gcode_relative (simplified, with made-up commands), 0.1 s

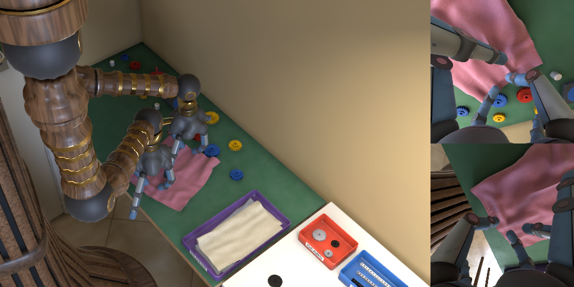R 332 71 818, -2 -1 -100, 72 -69 -1, 30, tips 0 -22 178, 142 0 161, 0 27 178, -144 0 159. L 495 168 817, 1 2 -100, -62 78 1, 25, tips 0 23 178, 141 0 162, 0 -22 178, -140 0 163. Base. Camera 21 -1018 2297, 29 59 -75, 91 -41 3

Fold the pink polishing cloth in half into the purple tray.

T1 G91 G1 X1.1 Y-0.3 Z-0.4 A0.1 B0.1 C0.7 S23.5
T1 M100 (thumb) 0.0 2.9 -1.6
T1 M100 (index) -2.1 0.0 1.4
T1 M100 (middle) 0.0 -4.1 -2.3
T1 M100 (ring) 2.6 0.0 2.3
T2 G91 G1 X-0.2 Y0.3 Z0.4 A0.0 B0.0 C-0.5 S30.2
T2 M100 (thumb) 0.0 1.3 0.9
T2 M100 (middle) 0.0 -2.2 1.0
